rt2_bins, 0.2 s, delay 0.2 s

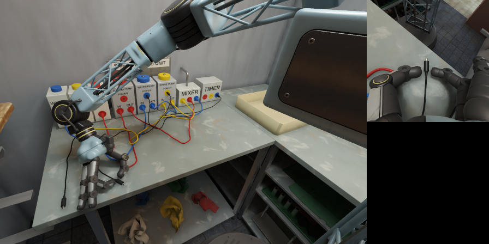R 529 285 810, -66 -14 -74, -35 93 14, 19, tips 0 -26 157, 30 111 168, 0 16 160, -30 117 164. Camera 119 391 1332, 59 -58 -56, -67 -74 7

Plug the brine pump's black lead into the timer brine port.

0 128 128 128 128 128 128 224 128 128 128 128 128 128 128 128 128 128 129 127
